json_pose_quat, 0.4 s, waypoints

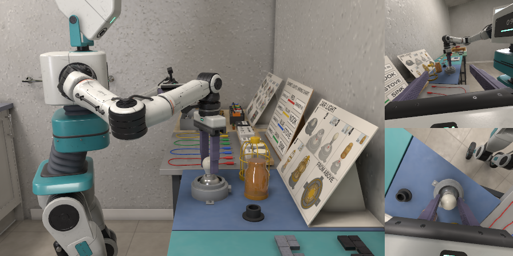R 422 -367 92, 0 0 -100, -15 99 0, 54. L 448 130 239, -7 -100 -7, -100 7 1, 128. Camera 103 -1356 475, 25 94 -24, 96 -27 -2
{"right": {"position": [0.422, -0.367, 0.092], "rotation": [0.001, 0.074, -0.997, 0.001], "gripper": 0.054}, "left": {"position": [0.448, 0.130, 0.239], "rotation": [0.501, 0.503, -0.531, 0.462], "gripper": 0.128}}

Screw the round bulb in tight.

{"right": {"rotation": [0.001, 0.020, -1.000, 0.002], "gripper": 0.040}}
